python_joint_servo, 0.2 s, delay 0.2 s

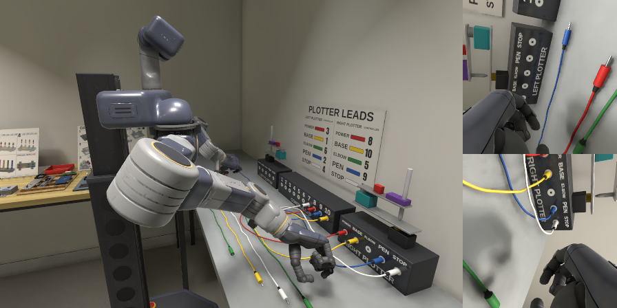R joints 97 92 -125 127 6 -62 52, 356 -464 67, 2 -67 -75, 100 1 2, 10, tips 18 29 106, 17 65 108, 7 43 74, -10 40 66, -21 39 60. L joints 53 77 -122 134 11 -106 66, 373 269 70, 11 64 -76, -99 12 -4, 10, tips 17 -29 107, 17 -65 108, 6 -44 74, -10 -40 66, -21 -39 59. Torso joints 526. Base. Camera 41 -814 486, 29 92 -27, 95 -30 -1
right.servo_j([1.690, 1.610, -2.190, 2.213, 0.107, -1.085, 0.916])
right.gripper.move(0.010)
right.move_thumb(0.018, 0.029, 0.106)
right.move_index(0.017, 0.065, 0.108)
right.move_middle(0.007, 0.043, 0.074)
right.move_ring(-0.010, 0.040, 0.066)
right.move_little(-0.021, 0.039, 0.060)
left.servo_j([0.929, 1.348, -2.131, 2.332, 0.197, -1.849, 1.154])
left.gripper.move(0.010)
left.move_thumb(0.017, -0.029, 0.107)
left.move_index(0.017, -0.065, 0.108)
left.move_middle(0.006, -0.044, 0.074)
left.move_ring(-0.010, -0.040, 0.066)
left.move_little(-0.021, -0.039, 0.059)
torso.move(0.526)
base.move(0.000, 0.000, 0.000)

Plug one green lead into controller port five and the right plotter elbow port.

right.servo_j([1.734, 1.521, -2.278, 2.216, -0.017, -1.133, 0.965])
right.move_thumb(0.017, 0.028, 0.107)
left.servo_j([1.012, 1.339, -2.273, 2.294, 0.097, -1.767, 1.206])
left.move_thumb(0.017, -0.029, 0.106)
torso.move(0.527)
